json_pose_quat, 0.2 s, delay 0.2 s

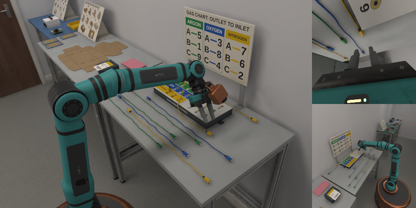R 674 -151 971, -5 -56 -83, 99 -11 1, 29. Base. Camera 20 -823 1717, 41 71 -57, 83 -55 -8
{"arm": {"position": [0.674, -0.151, 0.971], "rotation": [0.200, 0.713, 0.637, -0.216], "gripper": 0.029}, "base": [0.000, 0.000, 0.000]}

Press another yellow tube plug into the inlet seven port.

{"arm": {"position": [0.674, -0.155, 0.941], "rotation": [0.198, 0.773, 0.536, -0.278]}}
